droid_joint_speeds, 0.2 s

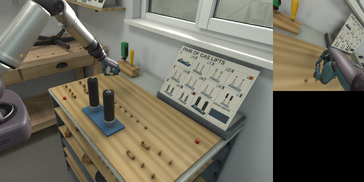R joints -5 47 25 88 107 -43 -82, 640 156 124, 0 1 -100, 91 -42 -1, 7, tips 18 31 106, 18 62 108, 6 45 63, -10 43 56, -22 41 51. Torso joints 719. Base. Camera 101 -680 629, 57 64 -52, 77 -64 5

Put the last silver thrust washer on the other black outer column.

[0.26, -0.65, 0.13, 0.69, 0.12, 0.10, 0.01, 1.00, 0.000, 0.000, 0.000, 0.000, 0.000, 0.000, 0.000, 0.000, 0.000, 0.000, 0.000, 0.000, 0.000, 0.000, 0.000, 0.000, 0.000, 0.000, 0.00]
